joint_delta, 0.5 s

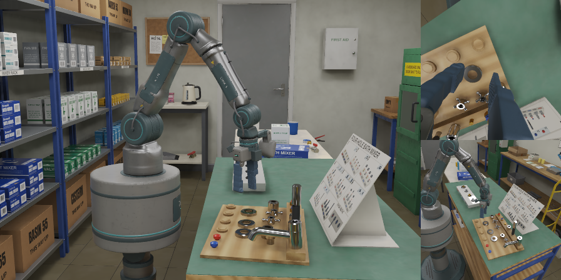R joints 21 22 126 10 29 17, 441 -134 96, 7 6 -100, 72 69 9, 52. Torso joints 175. Base. Camera 395 -1672 528, -6 98 -17, 100 6 0

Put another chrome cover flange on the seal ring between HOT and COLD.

R565529481503499377512 B500500500
